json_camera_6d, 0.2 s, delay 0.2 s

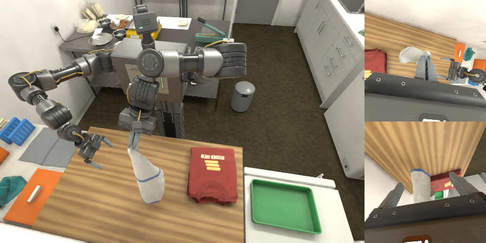R -372 169 916, 48 60 64, 20 -79 58, 110. L -172 81 653, -29 83 47, -95 -32 -3, 3. Base. Camera 1143, -3 -61 -79
{"right": {"position": [-0.372, 0.169, 0.916], "rotation": [-0.855, 0.147, 0.497, 0.203, -0.788, 0.582], "gripper": 0.110}, "left": {"position": [-0.172, 0.081, 0.653], "rotation": [-0.121, 0.456, -0.882, -0.948, -0.316, -0.033], "gripper": 0.003}, "base": [0.000, 0.000, 0.000]}

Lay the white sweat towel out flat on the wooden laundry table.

{"right": {"position": [-0.371, 0.176, 0.916], "rotation": [-0.663, 0.338, 0.667, 0.189, -0.787, 0.587], "gripper": 0.110}, "left": {"position": [-0.171, 0.081, 0.653], "rotation": [-0.118, 0.456, -0.882, -0.948, -0.315, -0.036], "gripper": 0.000}, "base": [0.000, 0.000, 0.000]}
